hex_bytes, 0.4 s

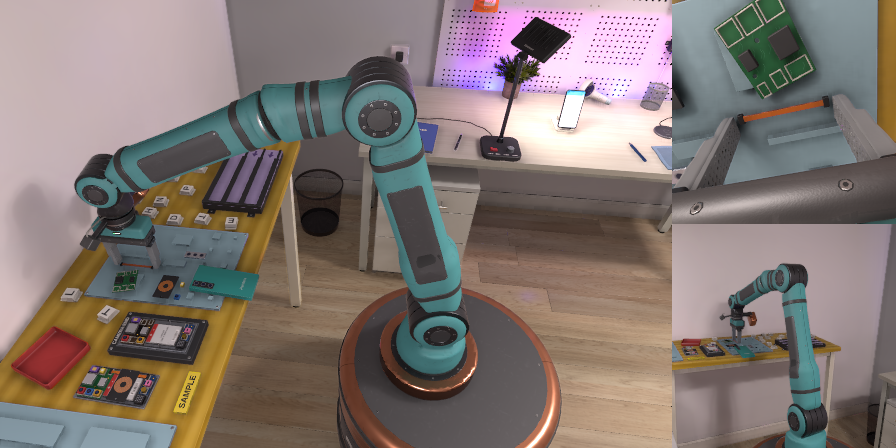R -450 790 743, 0 100 0, -99 0 13, 82. Camera 809, 0 67 74, 100 0 0

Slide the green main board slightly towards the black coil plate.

81E7FB73D8067FE7C740A
